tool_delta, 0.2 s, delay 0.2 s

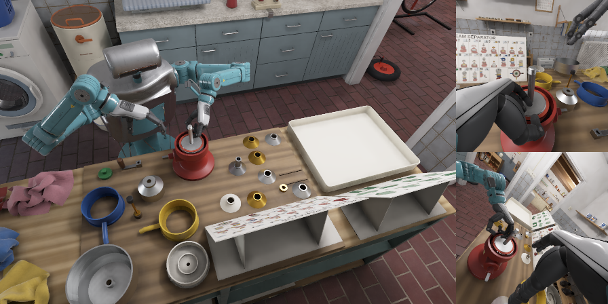R -251 672 610, 17 99 -1, 98 -17 -5, 96, tips 15 -12 123, 21 106 124, 4 106 125. L -128 797 716, -63 73 -28, -45 -5 89, 11, tips 17 -29 106, 18 -66 107, 7 -43 74. Base. Camera 1767, 3 79 61, 100 -4 0

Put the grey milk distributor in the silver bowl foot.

R500500500t500500500i500500500 L501500475500500500499t500500500i500501500m500500500 B500500500
